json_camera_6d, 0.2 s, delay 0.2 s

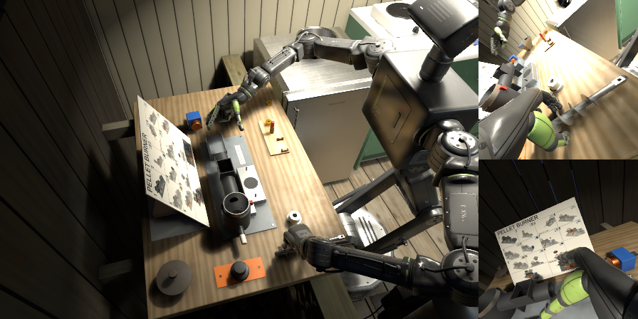R -50 -116 1142, -8 99 -13, -99 -7 9, 96, tips 15 -12 123, 23 104 125, 6 106 126, -10 40 66, -21 39 59. L 192 276 1004, 1 65 76, 26 73 -63, 46, tips 15 -16 124, 23 -77 125, 6 -77 125, -10 -40 66, -22 -39 59. Base. Camera 970, 0 -64 -77
{"right": {"position": [-0.050, -0.116, 1.142], "rotation": [-0.082, -0.139, -0.987, -0.993, -0.072, 0.093], "gripper": 0.096, "thumb": [0.015, -0.012, 0.123], "index": [0.023, 0.104, 0.125], "middle": [0.006, 0.106, 0.126], "ring": [-0.010, 0.040, 0.066], "little": [-0.021, 0.039, 0.059]}, "left": {"position": [0.192, 0.276, 1.004], "rotation": [0.966, -0.205, 0.159, 0.259, 0.734, -0.628], "gripper": 0.046, "thumb": [0.015, -0.016, 0.124], "index": [0.023, -0.077, 0.125], "middle": [0.006, -0.077, 0.125], "ring": [-0.010, -0.040, 0.066], "little": [-0.022, -0.039, 0.059]}, "base": [0.000, 0.000, 0.000]}

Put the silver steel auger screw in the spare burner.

{"right": {"position": [-0.050, -0.116, 1.142], "rotation": [-0.083, -0.140, -0.987, -0.993, -0.072, 0.093], "gripper": 0.096, "thumb": [0.015, -0.013, 0.123], "index": [0.023, 0.106, 0.124], "middle": [0.006, 0.106, 0.126], "ring": [-0.010, 0.040, 0.066], "little": [-0.021, 0.039, 0.060]}, "left": {"position": [0.192, 0.275, 1.004], "rotation": [0.966, -0.205, 0.158, 0.259, 0.734, -0.628], "gripper": 0.036, "thumb": [0.015, -0.021, 0.124], "index": [0.023, -0.073, 0.125], "middle": [0.006, -0.072, 0.125], "ring": [-0.010, -0.040, 0.066], "little": [-0.021, -0.039, 0.060]}, "base": [0.000, 0.000, 0.000]}
